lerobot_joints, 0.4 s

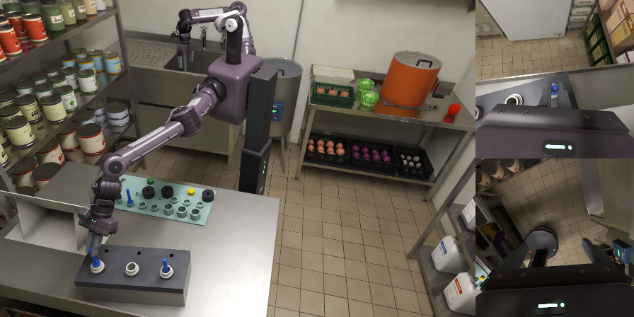R joints -35 144 46 99 -79 40 139, 484 -243 353, 0 0 -100, 0 -100 0, 110. L joints 58 114 -86 50 -48 5 130, 69 940 233, -3 58 -81, 100 5 0, 11. Torso joints 749. Base. Camera -557 1283 1109, 31 -71 -63, -90 -44 6
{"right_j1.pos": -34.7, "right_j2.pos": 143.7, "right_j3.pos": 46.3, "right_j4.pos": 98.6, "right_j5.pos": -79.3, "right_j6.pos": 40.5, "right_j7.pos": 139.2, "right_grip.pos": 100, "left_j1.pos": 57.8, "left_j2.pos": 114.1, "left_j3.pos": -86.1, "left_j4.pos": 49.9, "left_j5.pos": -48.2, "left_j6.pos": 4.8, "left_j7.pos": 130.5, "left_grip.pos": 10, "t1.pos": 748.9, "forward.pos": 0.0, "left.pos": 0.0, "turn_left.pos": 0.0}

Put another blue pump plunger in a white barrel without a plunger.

{"right_j1.pos": -34.7, "right_j2.pos": 143.9, "right_j3.pos": 46.4, "right_j4.pos": 98.6, "right_j5.pos": -79.3, "right_j6.pos": 40.5, "right_j7.pos": 139.3, "right_grip.pos": 100, "left_j1.pos": 60.1, "left_j2.pos": 112.1, "left_j3.pos": -91.4, "left_j4.pos": 48.7, "left_j5.pos": -45.6, "left_j6.pos": 5.5, "left_j7.pos": 131.7, "left_grip.pos": 6, "t1.pos": 748.5, "forward.pos": 0.2, "left.pos": 0.1, "turn_left.pos": 0.0}
